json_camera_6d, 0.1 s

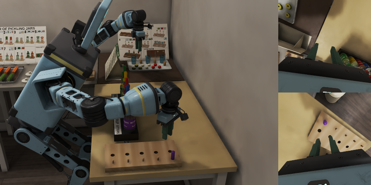R 122 182 1246, -2 89 46, -62 35 -70, 29. L -4 -286 1865, -1 89 45, 33 43 -84, 42. Base. Camera 861, 1 -89 -46
{"right": {"position": [0.122, 0.182, 1.246], "rotation": [0.785, 0.302, -0.541, -0.620, 0.350, -0.703], "gripper": 0.029}, "left": {"position": [-0.004, -0.286, 1.865], "rotation": [0.943, -0.145, 0.298, 0.332, 0.428, -0.841], "gripper": 0.042}, "base": [0.000, 0.000, 0.000]}

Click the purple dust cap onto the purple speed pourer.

{"right": {"position": [0.141, 0.216, 1.236], "rotation": [0.785, 0.295, -0.545, -0.619, 0.352, -0.702], "gripper": 0.029}, "left": {"position": [-0.004, -0.286, 1.864], "rotation": [0.943, -0.144, 0.298, 0.331, 0.429, -0.840], "gripper": 0.042}, "base": [0.000, 0.000, 0.000]}
